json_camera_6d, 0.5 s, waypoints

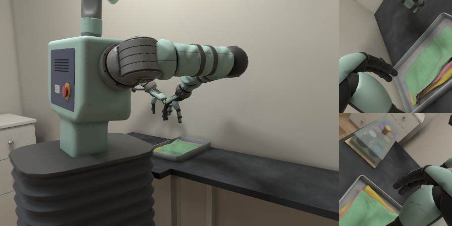R 12 25 1301, 2 98 19, -72 -12 69, 70, tips 12 -2 105, 18 80 105, 4 80 105. L -39 -3 1482, 10 95 28, -85 -6 53, 70, tips 12 2 104, 17 -80 105, 3 -81 105. Base. Camera 429, -2 -98 -18
{"right": {"position": [0.012, 0.025, 1.301], "rotation": [-0.698, 0.152, -0.699, -0.715, -0.116, 0.689], "gripper": 0.070, "thumb": [0.012, -0.002, 0.105], "index": [0.018, 0.080, 0.105], "middle": [0.004, 0.080, 0.105]}, "left": {"position": [-0.039, -0.003, 1.482], "rotation": [-0.518, 0.291, -0.804, -0.849, -0.061, 0.525], "gripper": 0.070, "thumb": [0.012, 0.002, 0.104], "index": [0.017, -0.080, 0.105], "middle": [0.003, -0.081, 0.105]}, "base": [0.000, 0.000, 0.000]}

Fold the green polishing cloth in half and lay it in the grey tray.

{"right": {"position": [0.058, 0.022, 1.240], "rotation": [-0.790, 0.130, -0.599, -0.613, -0.130, 0.779], "gripper": 0.070, "thumb": [0.012, -0.002, 0.105], "index": [0.018, 0.081, 0.105], "middle": [0.004, 0.080, 0.105]}, "left": {"position": [-0.090, -0.023, 1.479], "rotation": [-0.398, 0.234, -0.887, -0.915, -0.042, 0.400], "gripper": 0.070, "thumb": [0.013, 0.002, 0.104], "index": [0.017, -0.081, 0.105], "middle": [0.003, -0.081, 0.105]}, "base": [0.000, 0.000, 0.000]}
